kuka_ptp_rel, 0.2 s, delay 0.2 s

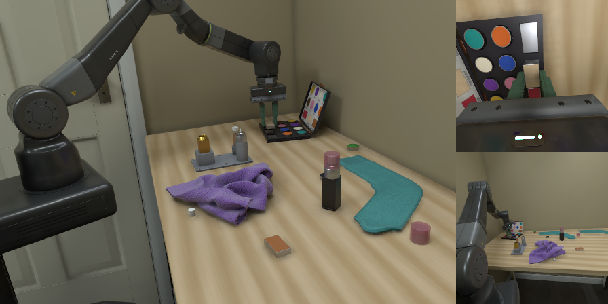R joints -1 62 51 0 66 -58, 732 -55 41, 0 0 -100, -86 51 0, 27. Torso joints 429. Base. Camera -64 -1005 391, 52 79 -34, 82 -57 -8

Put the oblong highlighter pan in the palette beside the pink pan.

PTP_REL {A1 0.00, A2 0.57, A3 0.21, A4 0.00, A5 -0.78, A6 0.01}
GRIP(22.4)
